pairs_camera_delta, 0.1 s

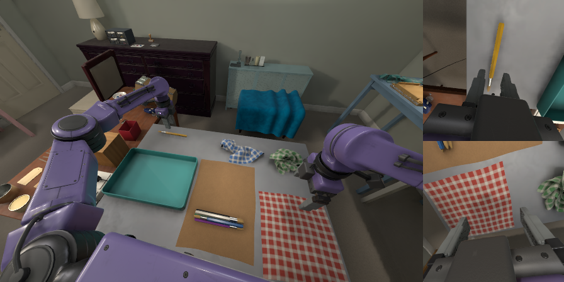R 277 147 429, 0 66 75, 23 -73 64, 94. L -227 -92 763, 0 67 74, -23 73 -65, 31. Base. Camera 591, 0 -66 -75

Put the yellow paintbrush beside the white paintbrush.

R: position x=+0 y=+0 z=+0 | L: position x=+0 y=+15 z=+19 rotation rx=+0.4 ry=-0.1 rz=+0.0 | base forward=+0 left=+0 turn_left=+0.0
